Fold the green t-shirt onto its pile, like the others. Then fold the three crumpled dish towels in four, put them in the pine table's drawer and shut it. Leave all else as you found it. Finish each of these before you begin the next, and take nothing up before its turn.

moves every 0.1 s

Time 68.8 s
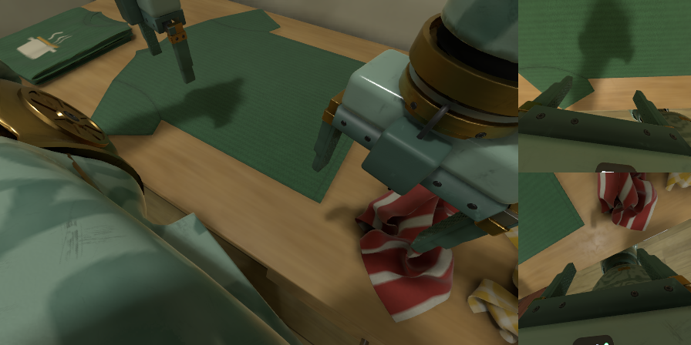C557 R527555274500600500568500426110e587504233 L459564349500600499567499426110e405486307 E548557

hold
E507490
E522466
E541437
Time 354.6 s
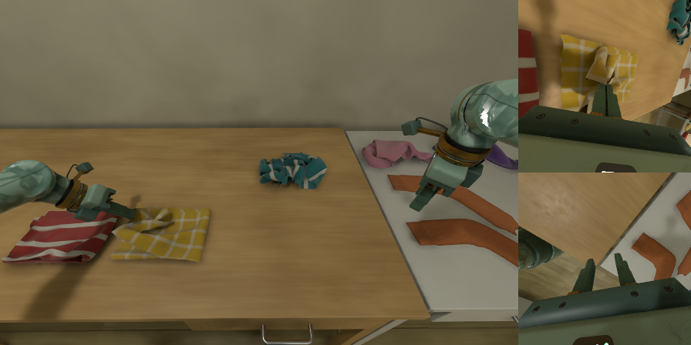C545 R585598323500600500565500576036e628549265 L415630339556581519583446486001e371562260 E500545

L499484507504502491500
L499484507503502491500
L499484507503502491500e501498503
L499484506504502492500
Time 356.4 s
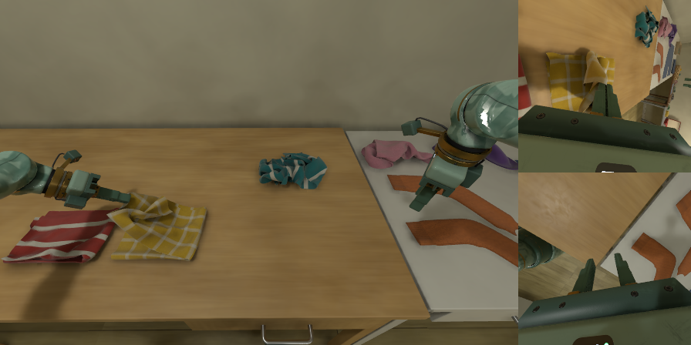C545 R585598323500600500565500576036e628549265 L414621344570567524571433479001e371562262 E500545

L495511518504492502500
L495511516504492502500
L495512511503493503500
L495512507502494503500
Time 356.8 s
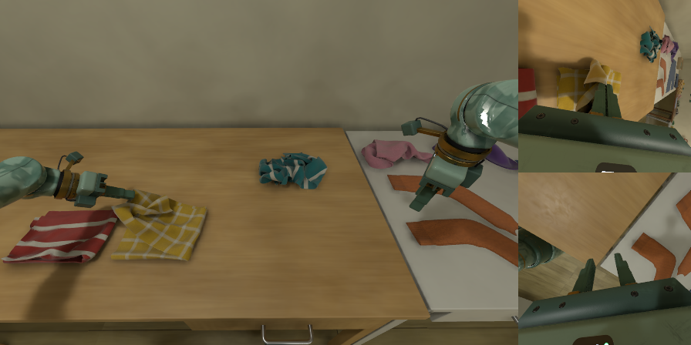C545 R585598323500600500565500576036e628549265 L412626351565568534576437483001e373565263 E500545

L494514504501495502500
L494515502500496502500
L494516500499496502500
L494515499499497502500
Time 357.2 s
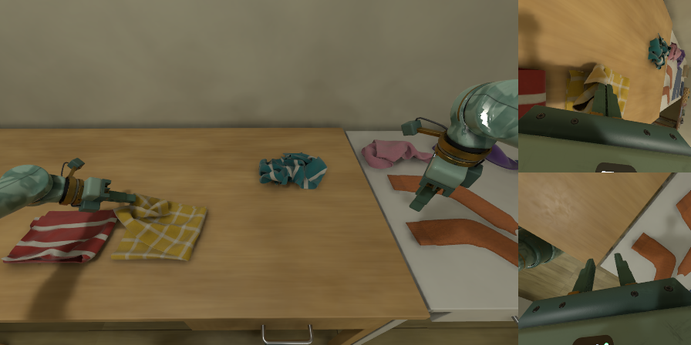C545 R585598323500600500565500576036e628549265 L410632352560570538578439488001e374567263 E500545

L493514496499498502500
L493513493498499502500
L493512488497499502500
L493510485496499502500
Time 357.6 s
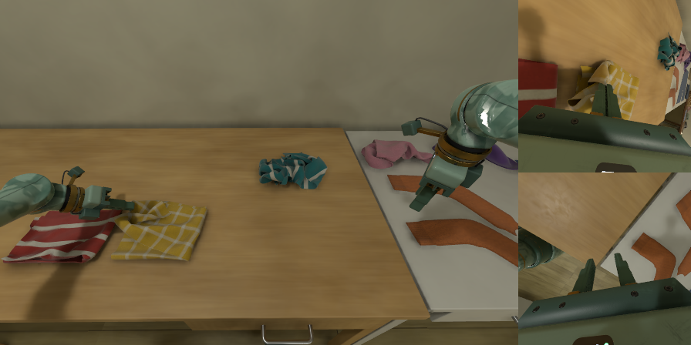C545 R585598323500600500565500576036e628549265 L407638350557573537580441491001e374569262 E500545

L494509484495499502500
L495509484494499502500
L496509485495500501500
L498508486495500501500
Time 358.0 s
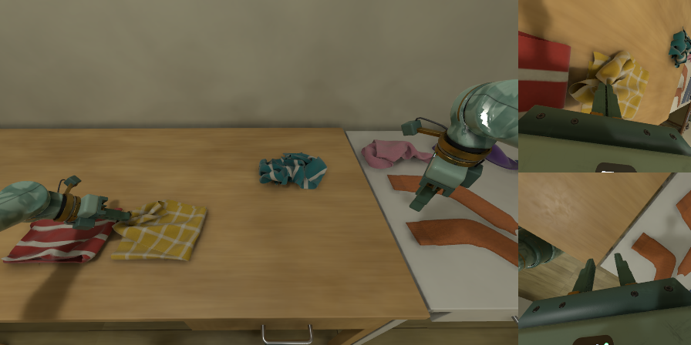C545 R585598323500600500565500576036e628549265 L405642343555577533582443497001e372568260 E500545

L498508486495500502500
L498507487496501502500
L499507487496502501500
L499506488496502501500
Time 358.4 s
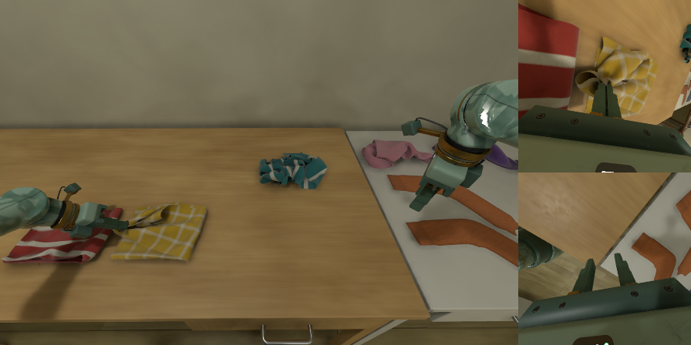C545 R585598323500600500565500576036e628549265 L404646338554580527583444499001e372567259 E500545

L499504492
L500501496
hold
hold
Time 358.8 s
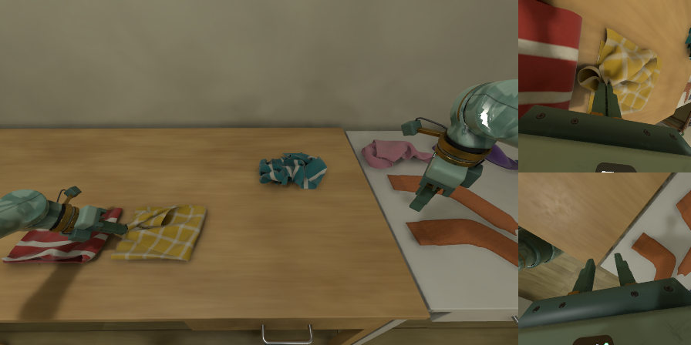C545 R585598323500600500565500576036e628549265 L404647336553581525583445499001e371567258 E500545

hold
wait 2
L516497497497500505500
L532494495494500510500e499486508
L537491494494501511500
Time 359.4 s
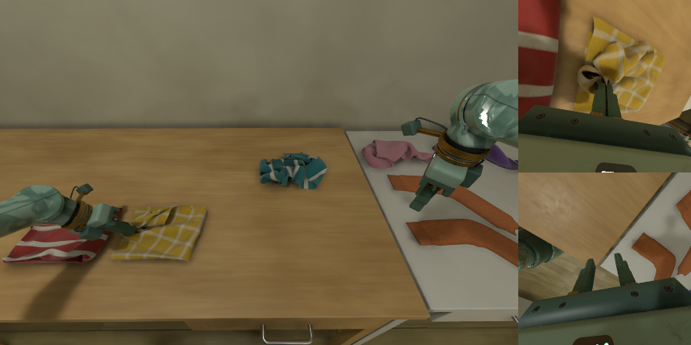C545 R585598323500600500565500576036e628549265 L412645334546586520588453502001e371565260 E500545

L534491494494502511500
L529492494495503510500
L525492496495503510500
L520492496496504510500
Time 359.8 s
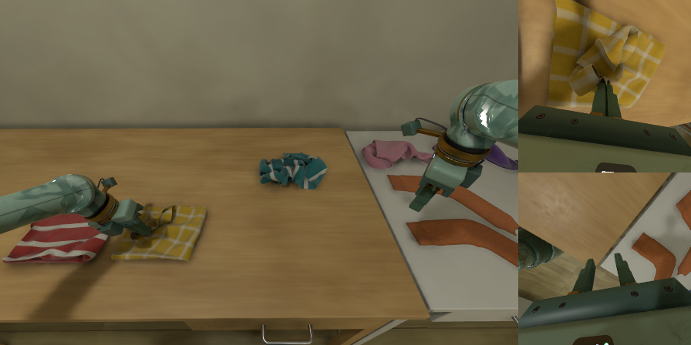C545 R585598323500600500565500576036e628549265 L424642332533594512594467501001e373562265 E500545

L515491497496505509510
L510491498497506509500
L506491499497506509522
L504491500497508509500
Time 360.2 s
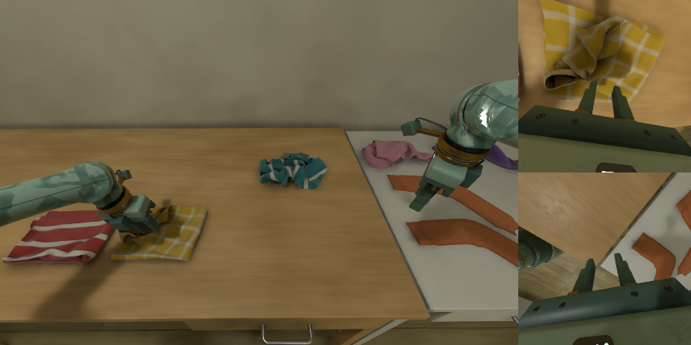C545 R585598323500600500565500576036e628549265 L428638331521598506598480493028e376561271 E500545

L502491500498509508503
L500490501499511507500
L497489503499513506500
L494488506499515505500
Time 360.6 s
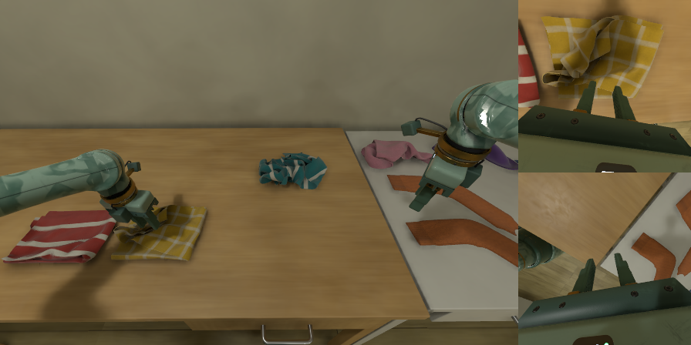C545 R585598323500600500565500576036e628549265 L427634332511599502597489476031e378559275 E500545

L492488509499516505503
L490488511499517505500
L489487512500518505500
L488488512500518504500
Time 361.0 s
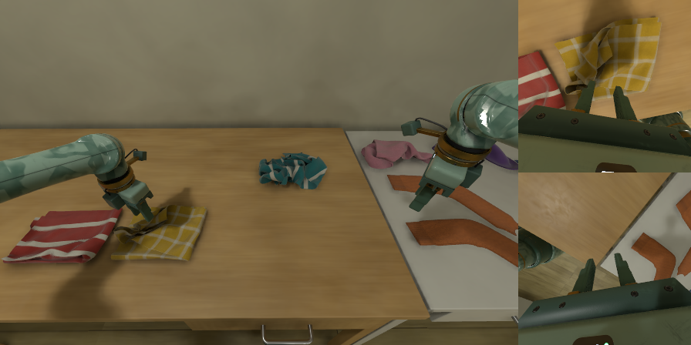C545 R585598323500600500565500576036e628549265 L423629337504600499588496452034e381557278 E500545

L488489513501518503500
L488491514501518503500
L488493513501518502500
L488495512500518502500
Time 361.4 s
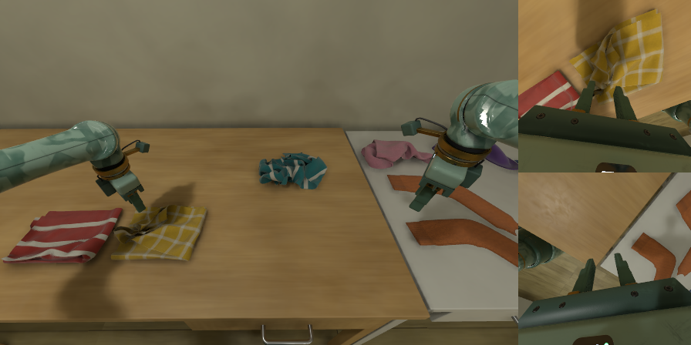C545 R585598323500600500565500576036e628549265 L418625343501600500572499430034e382556280 E500545

L488497511500518501500
L489499511501518500500
L490502510501519500500
L490505509500519501500
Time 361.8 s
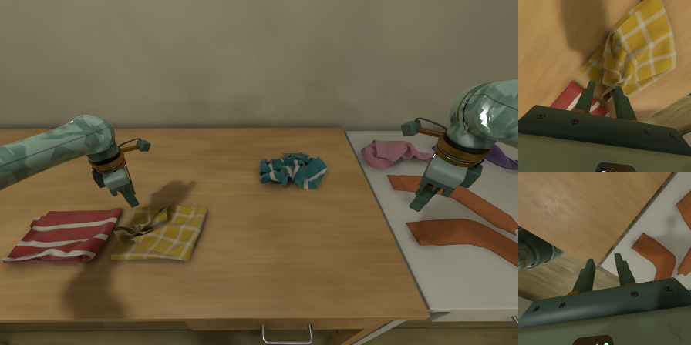C545 R585598323500600500565500576036e628549265 L413626348501600500550500413034e384557282 E500545

L490507509500518501500
L489509509500518500500
L489512509501518500500
L489514508501518500500
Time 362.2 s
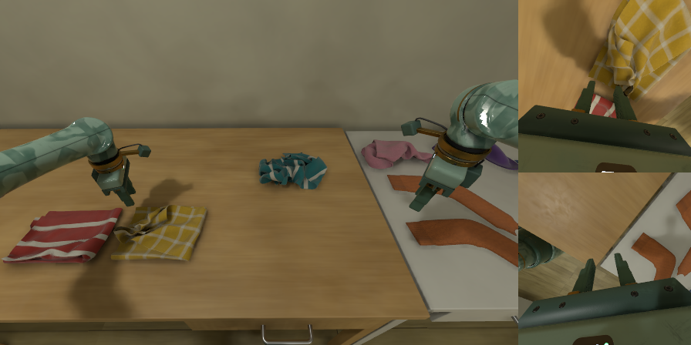C545 R585598323500600500565500576036e628549265 L409630352500600500525500403034e387560284 E500545

L490516507500518500500
L490518507500518500500e509507506
L491518507501516500500
L494511504501510500500
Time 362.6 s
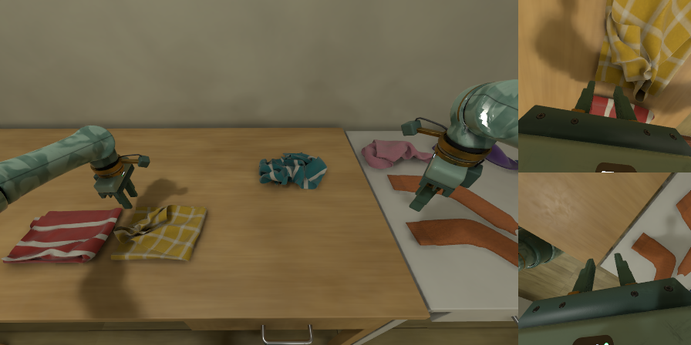C545 R585598323500600500565500576036e628549265 L405638355501600500501500400034e390563286 E500545

L498504501
hold
hold
hold
hold
